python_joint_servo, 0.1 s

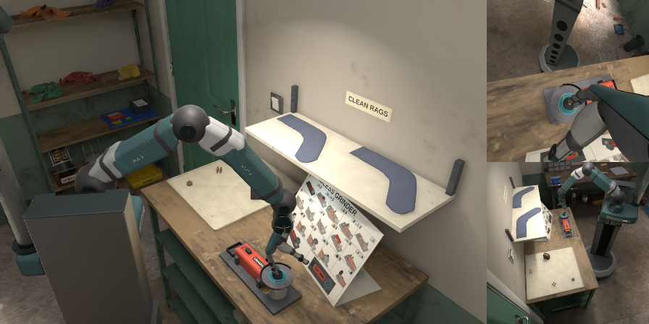R joints 96 51 91 38 -160, -26 -555 162, -27 -54 -80, 36 72 -60, 96, tips 15 -13 123, 21 106 124, 4 107 125. Torso joints 825. Base. Camera -935 -356 1139, 84 -6 -54, -8 -100 -2
arm.servo_j([1.678, 0.892, 1.587, 0.667, -2.786])
arm.gripper.move(0.096)
arm.move_thumb(0.015, -0.013, 0.123)
arm.move_index(0.021, 0.106, 0.124)
arm.move_middle(0.004, 0.107, 0.125)
torso.move(0.825)
base.move(0.000, 0.000, 0.000)

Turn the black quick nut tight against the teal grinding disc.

arm.servo_j([1.677, 0.906, 1.585, 0.655, -2.880])
arm.move_thumb(0.015, -0.012, 0.123)
arm.move_index(0.021, 0.107, 0.124)
arm.move_middle(0.005, 0.106, 0.125)
